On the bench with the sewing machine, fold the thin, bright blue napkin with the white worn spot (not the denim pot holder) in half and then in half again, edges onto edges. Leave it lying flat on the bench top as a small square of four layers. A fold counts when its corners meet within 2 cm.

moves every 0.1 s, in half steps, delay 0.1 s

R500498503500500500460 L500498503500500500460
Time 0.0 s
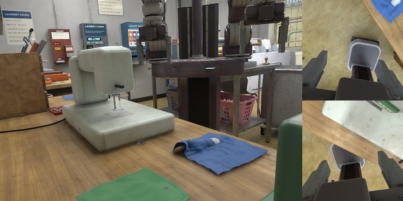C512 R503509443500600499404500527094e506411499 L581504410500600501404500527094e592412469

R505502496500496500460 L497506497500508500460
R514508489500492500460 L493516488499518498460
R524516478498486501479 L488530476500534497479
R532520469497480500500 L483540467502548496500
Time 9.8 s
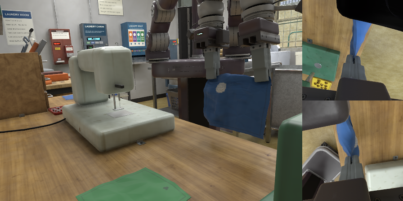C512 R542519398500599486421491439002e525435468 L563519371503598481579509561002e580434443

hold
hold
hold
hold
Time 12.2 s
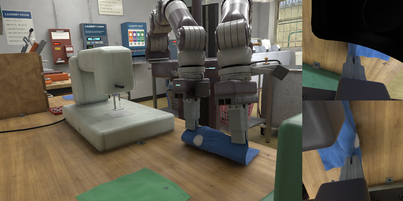C512 R526550385499599488421492439002e518462453 L547550359502598478579512561002e569467431

R537518529510500490500 L537518532510498490500
R520512518 L520512518
L505502506503500497500
hold
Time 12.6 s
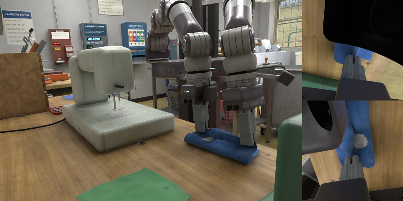C512 R532554390504600494421499439002e520462454 L553554364508598484579504562002e571465431

hold
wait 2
R497510513503490500500 L507510518502492499500
R498522523503482500500 L511522532503486497500
R498530520502486499500 L510530531503486497500
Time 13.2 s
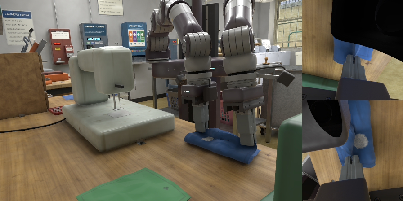C512 R532555391504600494422500437002e520462454 L554555365509599486578502563002e571465431

R499528511500492500500 L505530519503492497500
R498518507 L503522513502496499500
hold
R500498503
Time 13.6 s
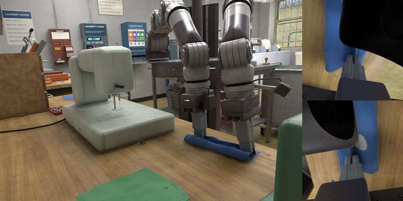C512 R532561394505600496427500431002e520464454 L555561369511599488573500568002e570467432

L501498502
hold
hold
R498500501
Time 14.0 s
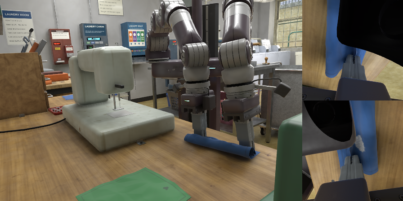C512 R532561394505600495427500431002e520464454 L555561370511599488573500568002e570467432

R500502503 L500500503
R500502503 L501502502
R501502502
hold
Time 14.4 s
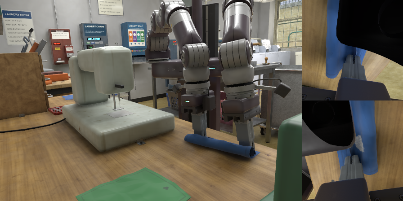C512 R532561394505600495427500431002e520465454 L555561370511599488573500568002e570467432

hold
R500502503500500500534 L498500501500500500534
hold
L501500502
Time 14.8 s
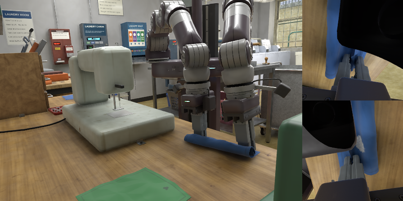C512 R532561394504600495427500432019e520465453 L555561370511599488573500568029e570467431

hold
hold
hold
R497502505
R492502509504500502500 L501502502
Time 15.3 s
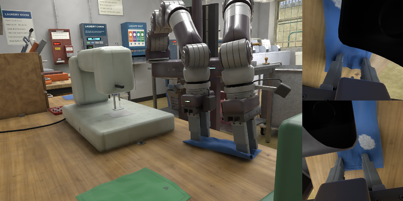C512 R532561394504600495427500432036e520465453 L555561370511599488573500568036e570467431

R487504513505500503500
R487504516507500505500
R489504514
R495504509504500502500
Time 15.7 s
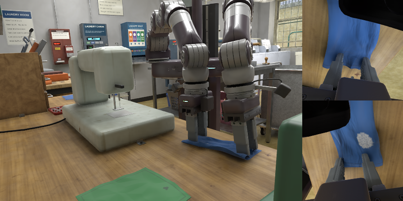C512 R530561395502600498427500431036e520465453 L555561370511599488573500568036e570467431

hold
hold
R497490505 L501484502500500500509
R497474505 L501466502500498500500
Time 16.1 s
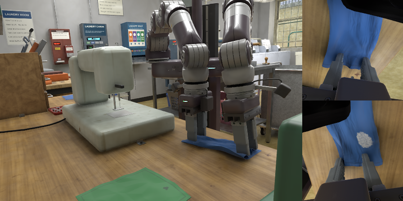C512 R530561396501600499427500431036e520465453 L555561370511599488573500568041e570467431

R499452506500502500500 L498454501498492501500
R500440513500504500500 L498460504500484503500
R500434528499506498500 L498474504501472504500
R501434543499510498500 L498488501501460507500
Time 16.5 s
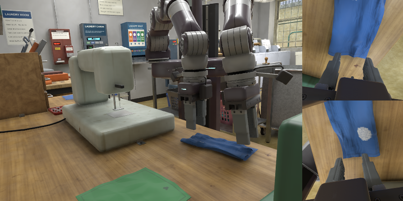C512 R530551398501600499426500433036e520458455 L555553370510599489567501574045e571462432

R501434551497512500500 L498494501500450510500
R500434554499514498500 L497494503500446510500
R498438558499514498500 L497494503500444510500
R492440560500514500500 L497496503500442513500
